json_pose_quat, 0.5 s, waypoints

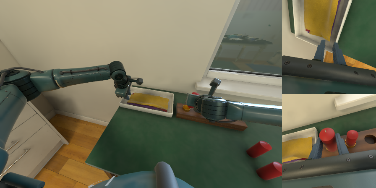R 543 -177 149, 85 -8 -52, -10 -99 -2, 34. L 546 174 109, 38 -4 -93, -92 7 -38, 21. Base. Camera 114 16 484, 77 15 -62, 19 -98 0
{"right": {"position": [0.543, -0.177, 0.149], "rotation": [0.018, 0.870, -0.047, 0.490], "gripper": 0.034}, "left": {"position": [0.546, 0.174, 0.109], "rotation": [0.129, -0.665, 0.722, -0.144], "gripper": 0.021}, "base": [0.000, 0.000, 0.000]}

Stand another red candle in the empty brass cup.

{"right": {"position": [0.566, -0.173, 0.126], "rotation": [0.018, 0.865, -0.041, 0.500], "gripper": 0.028}}
